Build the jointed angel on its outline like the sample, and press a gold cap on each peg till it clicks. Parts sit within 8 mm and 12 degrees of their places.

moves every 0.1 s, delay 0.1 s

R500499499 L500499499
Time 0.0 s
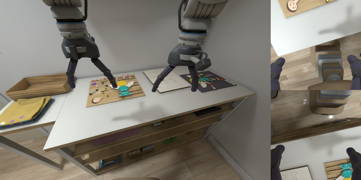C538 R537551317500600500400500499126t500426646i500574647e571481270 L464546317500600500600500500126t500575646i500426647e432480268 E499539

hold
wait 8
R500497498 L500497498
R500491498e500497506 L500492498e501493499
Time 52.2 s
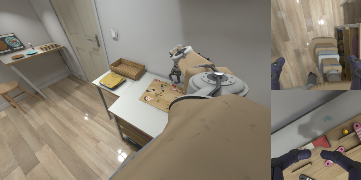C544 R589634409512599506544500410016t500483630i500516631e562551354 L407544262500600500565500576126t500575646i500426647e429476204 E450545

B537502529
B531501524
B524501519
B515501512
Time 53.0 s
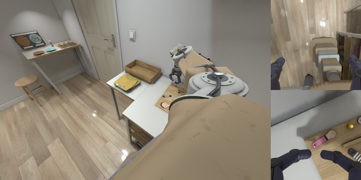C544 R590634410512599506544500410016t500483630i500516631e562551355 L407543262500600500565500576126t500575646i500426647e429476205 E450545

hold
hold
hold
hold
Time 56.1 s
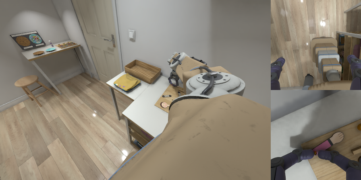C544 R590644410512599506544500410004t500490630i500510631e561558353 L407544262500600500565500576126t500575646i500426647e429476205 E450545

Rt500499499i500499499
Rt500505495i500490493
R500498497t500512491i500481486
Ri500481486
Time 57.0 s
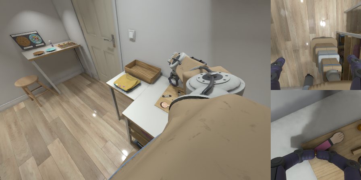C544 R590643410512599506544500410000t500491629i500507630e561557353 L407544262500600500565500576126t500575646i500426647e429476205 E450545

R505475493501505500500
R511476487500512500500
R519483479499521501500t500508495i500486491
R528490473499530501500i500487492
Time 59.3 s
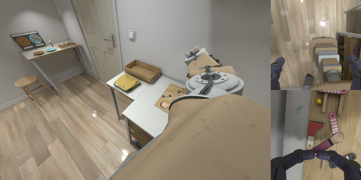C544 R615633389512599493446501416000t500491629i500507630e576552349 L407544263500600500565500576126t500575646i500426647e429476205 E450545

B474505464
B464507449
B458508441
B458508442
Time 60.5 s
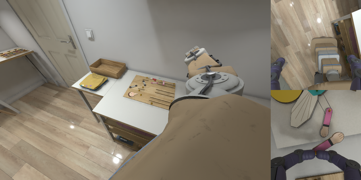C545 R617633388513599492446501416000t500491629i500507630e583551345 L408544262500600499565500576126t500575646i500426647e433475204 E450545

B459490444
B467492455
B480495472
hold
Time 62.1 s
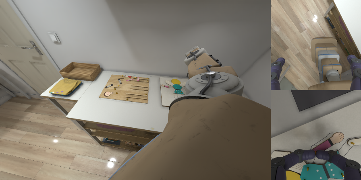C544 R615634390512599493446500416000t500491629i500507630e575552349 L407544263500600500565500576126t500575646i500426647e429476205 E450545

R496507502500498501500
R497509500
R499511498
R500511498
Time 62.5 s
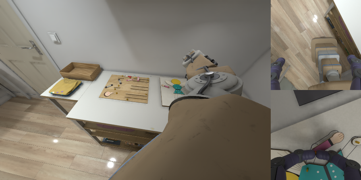C544 R614638391512599492447499415000t500491629i500507630e575555349 L407544263500600500565500576126t500575646i500426647e429476205 E450545

R500509498
hold
R499500498
hold
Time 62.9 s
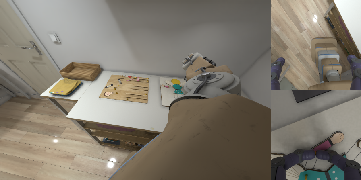C544 R614642391512599492447500415000t500491629i500507630e575556349 L407544263500600500565500576126t500575646i500426647e429476205 E450545

hold
Rt500505497i500491494
Rt500502499i500497498
Rt500499500i500501500
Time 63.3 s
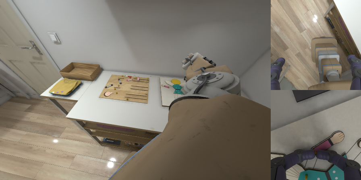C544 R614642391512599492447500415000t500491629i500507630e575556349 L407544263500600500565500576126t500575646i500426647e429476205 E450545

Rt500497500i500503500
Rt500495500i500505500
R500498497t500492501i500508500
Rt500494500i500506500
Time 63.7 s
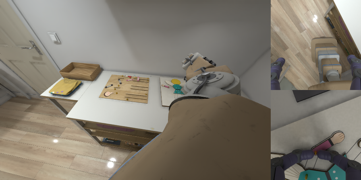C544 R614642391512599493447500415007t500487630i500511630e575556349 L407544263500600500565500576126t500575646i500426647e429476205 E450545

Rt500498500
hold
hold
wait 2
R499491497
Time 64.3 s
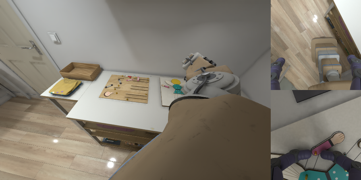C544 R614642391512599493447500415016t500484630i500516630e575556349 L407544263500600500565500576126t500575646i500426647e429476205 E450545

R499485498501501500500
R497482500502506500500
R495482503503513500500
R491486507505523501500
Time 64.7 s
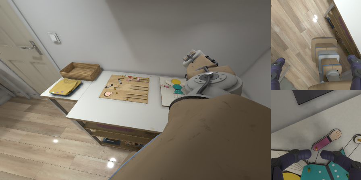C544 R613636392511599494440502420016t500484630i500516630e574554350 L407544263500600500565500576126t500575646i500426647e429476205 E450545

R488492510507531502500
R488495511508537503500e499497501
R490497510508539504500e502496500
R491497509507539505500e502498499
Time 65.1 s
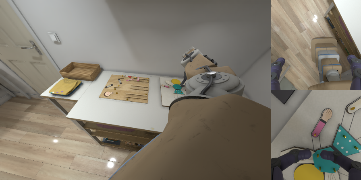C544 R608634398506600501408505462016t500484630i500516630e573553350 L407544263500600500565500576126t500575646i500426647e429476205 E450545

R492498507506535505500e499501501
R492498506505528504500e499501500
R493498505503520503500e500499500
R496498502502511502500
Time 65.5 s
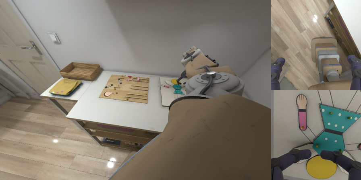C544 R605634402501600506400501503016t500484630i500516630e572553350 L407544263500600500565500576126t500575646i500426647e429476205 E450545

hold
R500498497
hold
B500500501
B505501510
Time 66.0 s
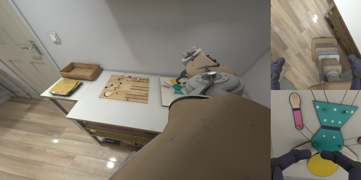C544 R605634403501600507400500506016t500484630i500516630e573553350 L407544263500600500565500576126t500575646i500426647e429476205 E450545

B513504527
B520507545
B525508555
B527509560
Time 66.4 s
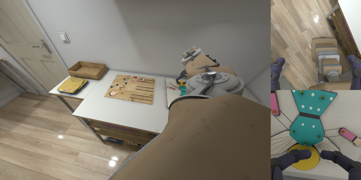C544 R604634403500600507400500506016t500484630i500516630e567553353 L406544263500600500565500576126t500575646i500426647e427476204 E450545

B525508554
B520506544
B512504526
B506501514
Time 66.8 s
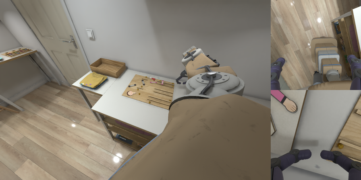C544 R605634402501600506400501506016t500484630i500516630e574553350 L407544262500600500565500576126t500575646i500426647e430476204 E450545

B508498518
B516496534
B524494549
B529493557
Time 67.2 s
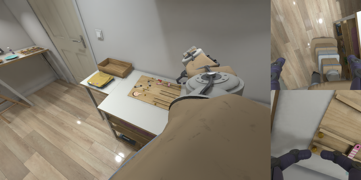C544 R604634403500600507400500506016t500484630i500516630e568553354 L406544263500600500565500576126t500575646i500426647e427476206 E450545

B530493560
B526495553
B519496539
B509498520
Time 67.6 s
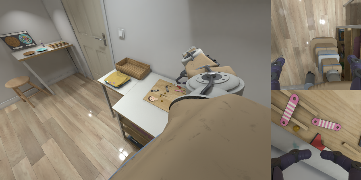C545 R605634402501600506400501506016t500484630i500516630e572552351 L407544262500600500565500576126t500575646i500426647e429476203 E450545

hold
hold
hold
hold
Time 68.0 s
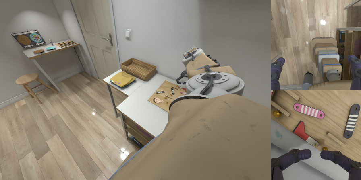C544 R605634402501600507400500506016t500484630i500516630e573553351 L407544262500600500565500576126t500575646i500426647e429476205 E450545

hold
hold
hold
hold
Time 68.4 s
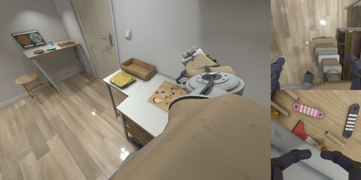C544 R605634402501600507400500506016t500484630i500516630e573553350 L407544262500600500565500576126t500575646i500426647e429476205 E450545

hold
R500503497502495500500
R500507498504491500500
R501508499505489500500
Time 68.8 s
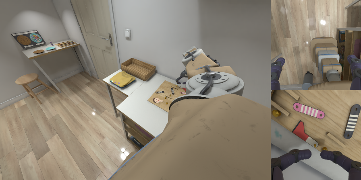C544 R605636403500600508400500501016t500484630i500516630e575552349 L407544263500600500565500576126t500575646i500426647e429476205 E450545

R501509499505489500500
R501510499
R499511499501498500500
R498510499
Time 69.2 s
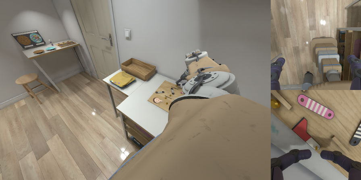C544 R606641404499599513401500490016t500484630i500516630e576556348 L407544263500600500565500576126t500575646i500426647e429476205 E450545

R498507498
R499503498
hold
hold
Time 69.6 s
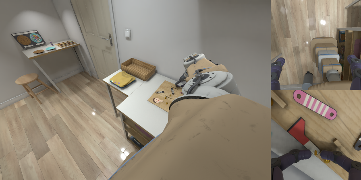C544 R605644404499599513401500489016t500484630i500516630e575557348 L407544263500600500565500576126t500575646i500426647e429476205 E450545

hold
Rt500506500i500495500
hold
hold
Rt500503500i500495500
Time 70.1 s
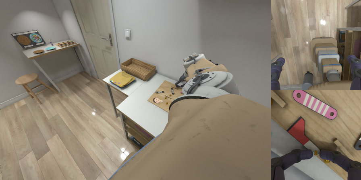C544 R605644404499599514401501489007t500489630i500512630e575557348 L407544263500600500565500576126t500575646i500426647e429476205 E450545

Rt500503500i500495500
Rt500503500i500495500
Rt500501499i500496498
Rt500507494i500486490
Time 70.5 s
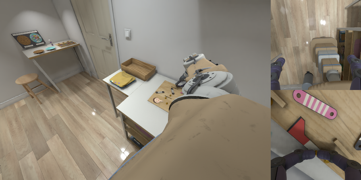C544 R605644404499599514401501489002t500491630i500509631e575557348 L407544263500600500565500576126t500575646i500426647e429476205 E450545

Rt500514489i500478482
Rt500515488i500476481
Rt500516489
hold
Ri500475481
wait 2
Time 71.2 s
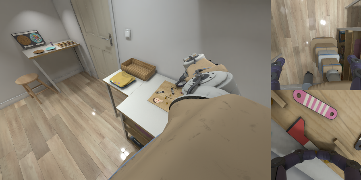C544 R605644404499599514401501489000t500492629i500508630e575557348 L407544263500600500565500576126t500575646i500426647e429476205 E450545

Re503498499
Re507494498
Re508493498
R500495497
R500488497
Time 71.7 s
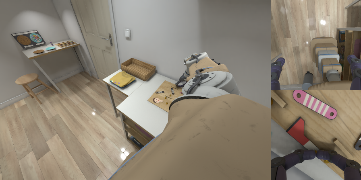C544 R605644404499599513401501489000t500492629i500508630e578555347 L407544263500600500565500576126t500575646i500426647e429476205 E450545

R501483492500502501500
R505479486500505501500
R509477480500507500500
R513483467500511500500
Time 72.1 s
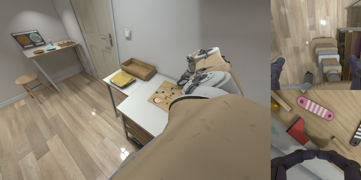C544 R607637401500599514400500494000t500492629i500508630e589541342 L407544262500600500565500576126t500575646i500426647e429476205 E450545

R517491455499516501500
R519497450499520502500
R521499451499523502500
R521499452499524501500
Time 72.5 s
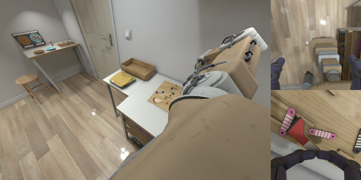C544 R615634383503599513402500520000t500492629i500508630e599527330 L407544263500600500565500576126t500575646i500426647e429476205 E450545

R521499452499525500500
R521499453499525500500
R521498453499526500500
R521498453499526500500
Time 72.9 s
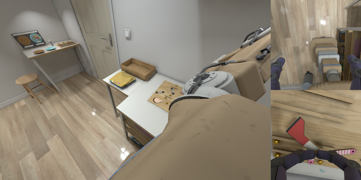C544 R624634363507599510417500555000t500492629i500508630e606521319 L407544263500600500565500576126t500575646i500426647e429476205 E450545

R522498455500525500500
R522498454500524500500
R521498454500522499500
R521499454501521499500
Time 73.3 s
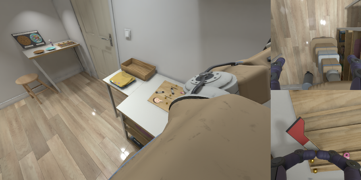C544 R633634343510599507442500582000t500492629i500508630e610518307 L407544263500600500565500576126t500575646i500426647e429476206 E450545

R518499460501518499500
R514498470500513499500
R509498479500509500500
R504499490500505500500
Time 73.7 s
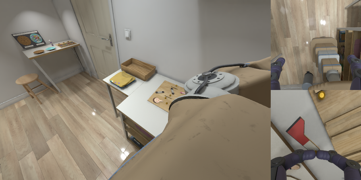C544 R640634328513599505463500593000t500492629i500508630e612518298 L407544263500600500565500576126t500575646i500426647e429476206 E450545

hold
hold
hold
hold
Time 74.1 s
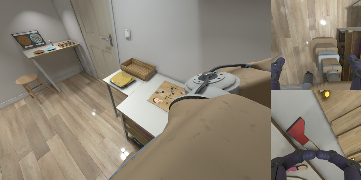C544 R641634327514599505466500594000t500492629i500508630e612518298 L407544263500600500565500576126t500575646i500426647e429476206 E450545

hold
R501498501
hold
hold
hold
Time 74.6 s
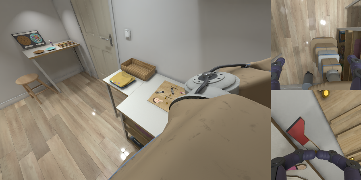C544 R641634327514599505466500594000t500492629i500508630e612518298 L407544263500600500565500576126t500575646i500426647e429476206 E450545

B499501494
B495503480
B491505462
B488506448
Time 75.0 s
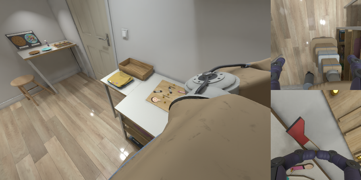C544 R642634327514599505466500594000t500492629i500508630e613518297 L407544263500600500565500576126t500575646i500426647e429476205 E450545

B488507443
B488507445
B490506455
B494503473
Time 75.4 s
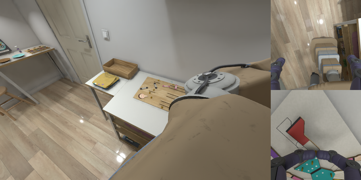C544 R641634327513599505466500594000t500492629i500508630e612518298 L406544263500600500565500576126t500575646i500426647e428476206 E450545

hold
hold
hold
hold
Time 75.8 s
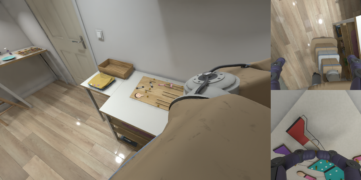C544 R641634327513599505466500594000t500492629i500508630e612518298 L407544263500600500565500576126t500575646i500426647e429476206 E450545

hold
hold
hold
hold
R501502499
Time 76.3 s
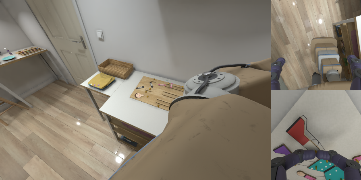C544 R641634327514599505466500594000t500492629i500508630e612518298 L407544263500600500565500576126t500575646i500426647e429476206 E450545

R502506499500501500500
R503507499
R503508498500501500500
R501509498
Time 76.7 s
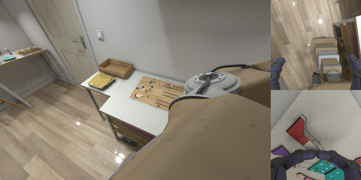C544 R642637327513599505467500594000t500492629i500508630e613521299 L407544263500600500565500576126t500575646i500426647e429476206 E450545

R500510499
R500509499
R500507499
R500503499
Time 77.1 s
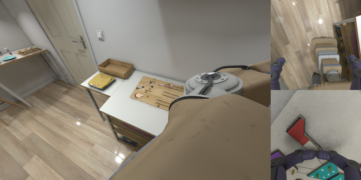C544 R642642327513599505468500595000t500492629i500508630e614525300 L407544263500600500565500576126t500575646i500426647e429476206 E450545

hold
hold
Rt500508494i500486491
R500499498t500499500i500499500
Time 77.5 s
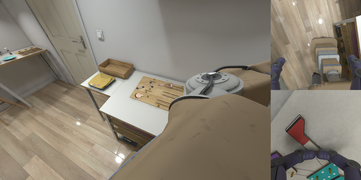C544 R642642327513599505468500595000t500492629i500508630e614525300 L407544263500600500565500576126t500575646i500426647e429476206 E450545

Rt500498500i500502500
Rt500496500i500504500
R500498499t500493501i500508500
Rt500493500i500508500
